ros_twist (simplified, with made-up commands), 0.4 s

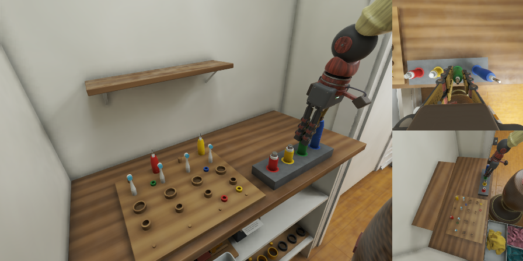R 410 -85 105, 20 -4 -98, -18 -98 0, 24. Base. Camera 220 510 432, 70 -54 -47, -64 -76 -7

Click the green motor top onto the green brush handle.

twist: {linear: {x: 0.003, y: 0.000, z: 0.041}, angular: {x: 0.00, y: 0.00, z: 0.00}}
gripper: {position: 0.000}
cmd_vel: {linear: {x: 0.000, y: 0.000}, angular: {z: 0.000}}
